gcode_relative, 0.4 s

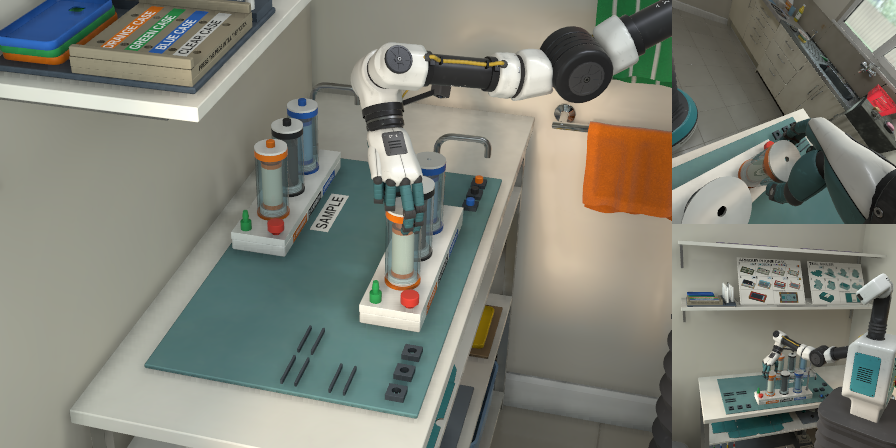R 598 -250 992, 0 0 -100, 15 99 0, 60, tips 15 9 124, 24 84 126, 6 85 126, -10 40 66, -21 39 59. Base. Camera 1284 1124 1889, -33 -79 -51, -92 39 -1

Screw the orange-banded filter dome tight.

G91 G1 X0.4 Y-0.1 Z0.4 A0.2 B0.0 C4.1 S60.7
